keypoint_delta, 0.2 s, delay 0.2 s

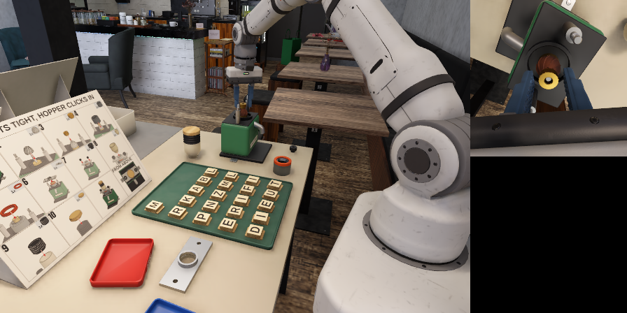R 35 320 1013, 0 100 0, -97 0 -24, 35. Base. Camera 500, 1 46 89, 100 -2 0

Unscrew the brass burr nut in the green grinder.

R500499500495500494505500506 B500500500
